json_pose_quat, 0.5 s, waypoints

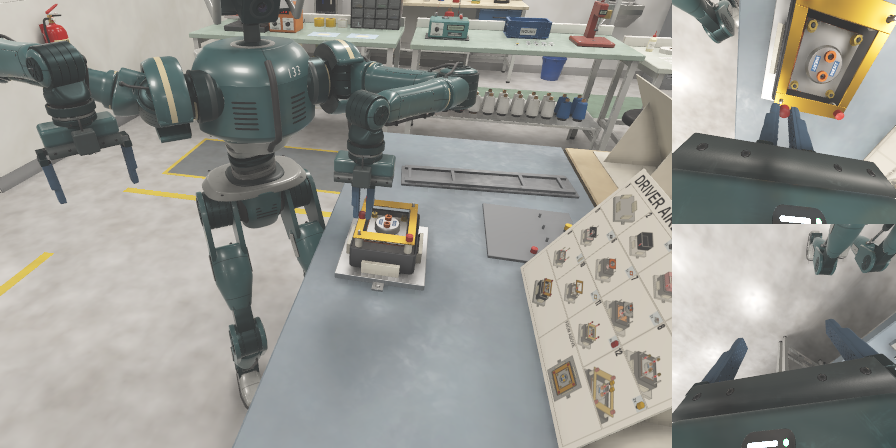R 250 -379 235, 0 0 -100, -18 98 0, 110. L 423 72 147, 1 -1 -100, 63 78 0, 14. Base. Camera 1041 -315 604, -73 39 -56, 46 89 1
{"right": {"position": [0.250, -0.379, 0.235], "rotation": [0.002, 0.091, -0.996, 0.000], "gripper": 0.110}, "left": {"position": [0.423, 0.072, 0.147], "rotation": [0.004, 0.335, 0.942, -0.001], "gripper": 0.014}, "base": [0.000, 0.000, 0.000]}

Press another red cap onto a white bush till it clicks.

{"left": {"position": [0.423, 0.066, 0.131], "rotation": [0.004, 0.343, 0.939, -0.001], "gripper": 0.000}}
